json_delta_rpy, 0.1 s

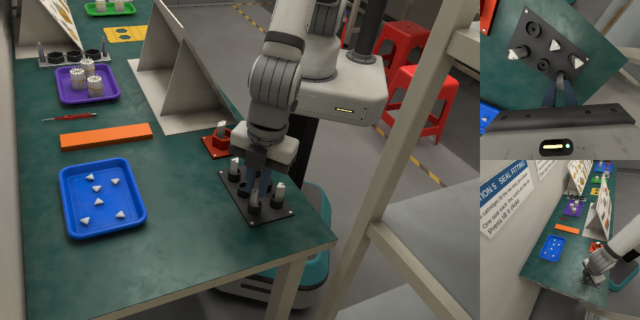R 550 -54 69, 0 0 -100, 24 97 0, 15. Camera 1114 -19 579, -77 -10 -62, -20 97 10

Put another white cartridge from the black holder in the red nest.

{"arm": {"position": {"x": -0.6, "y": -0.2, "z": 10.9}, "grip": 0.10}}
